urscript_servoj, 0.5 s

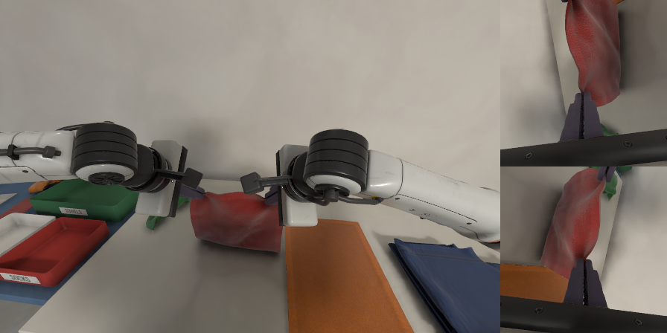R joints 85 29 -69 116 -130 91 164, 548 -49 1045, 71 18 -68, 69 0 72, 3. L joints 118 44 -107 116 67 -60 -17, 571 127 1045, 70 -18 -69, -69 8 -72, 3. Torso joints 315. Base. Head 0 26. Camera 162 0 1315, 90 0 -44, 0 -100 0
servoj([1.4865, 0.5118, -1.1967, 2.0266, -2.2628, 1.5857, 2.8641]) # right
rq_move(250) # right
servoj([2.0626, 0.7739, -1.8642, 2.0297, 1.1713, -1.0545, -0.3043]) # left
rq_move(249) # left
set_torso([0.315])
set_base([0.000, 0.000, 0.0000])
set_head([-0.0005, 0.4510])

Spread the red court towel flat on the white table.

servoj([1.4901, 0.5124, -1.2013, 2.0305, -2.2524, 1.5875, 2.8716]) # right
rq_move(251) # right
servoj([2.0654, 0.7738, -1.8646, 2.0334, 1.1822, -1.0614, -0.3081]) # left
set_base([0.000, 0.000, 0.0003])
